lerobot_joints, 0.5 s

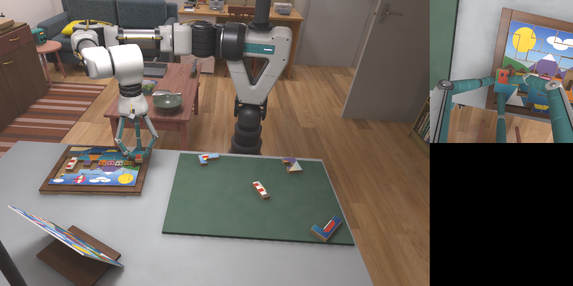R joints 99 73 -87 112 -87 95 -44, 450 -316 55, 0 0 -100, -13 -99 0, 26, tips 0 -19 199, 17 9 199, -17 9 199. Torso joints 276. Base. Camera 1127 24 615, -81 -13 -58, -18 98 4
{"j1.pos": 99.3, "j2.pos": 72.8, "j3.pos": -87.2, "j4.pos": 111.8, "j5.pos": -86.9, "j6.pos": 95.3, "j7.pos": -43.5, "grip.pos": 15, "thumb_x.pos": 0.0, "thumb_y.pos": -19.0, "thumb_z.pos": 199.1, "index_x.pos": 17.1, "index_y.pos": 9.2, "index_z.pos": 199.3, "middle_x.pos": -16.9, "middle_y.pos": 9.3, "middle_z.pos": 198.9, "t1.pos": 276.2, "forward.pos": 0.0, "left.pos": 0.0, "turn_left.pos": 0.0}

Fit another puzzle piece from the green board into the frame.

{"j1.pos": 98.4, "j2.pos": 74.0, "j3.pos": -87.4, "j4.pos": 112.0, "j5.pos": -87.6, "j6.pos": 94.4, "j7.pos": -44.8, "grip.pos": 6, "thumb_x.pos": 0.0, "thumb_y.pos": -17.8, "thumb_z.pos": 198.8, "index_x.pos": 14.6, "index_y.pos": 8.1, "index_z.pos": 198.5, "middle_x.pos": -14.6, "middle_y.pos": 8.8, "middle_z.pos": 198.2, "t1.pos": 276.2, "forward.pos": 0.0, "left.pos": -0.1, "turn_left.pos": 0.0}
